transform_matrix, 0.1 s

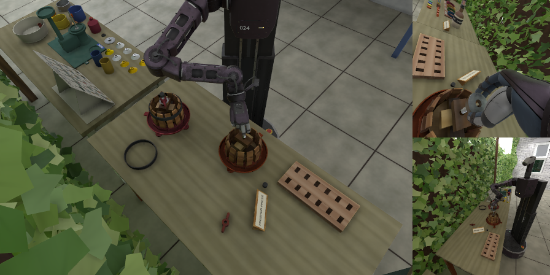R 441 -19 241, -2 11 -99, 99 17 0, 33, tips 13 14 104, 20 59 105, 5 60 105, -9 35 47, -18 35 43. Base. Camera 1038 -55 1082, -54 -10 -83, -9 99 -7
matrix: -0.170 0.985 -0.019 0.441 0.980 0.171 0.106 -0.019 0.107 0.000 -0.994 0.241; gripper: 0.033; thumb: 0.013 0.014 0.104; index: 0.020 0.059 0.105; middle: 0.005 0.060 0.105; ring: -0.009 0.035 0.047; little: -0.018 0.035 0.043
base: 0.000 0.000 0.000

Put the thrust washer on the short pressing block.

matrix: -0.172 0.985 -0.007 0.442 0.979 0.171 0.106 -0.017 0.106 0.011 -0.994 0.241; gripper: 0.018; thumb: 0.014 0.028 0.102; index: 0.019 0.052 0.103; middle: 0.005 0.052 0.103; ring: -0.009 0.036 0.047
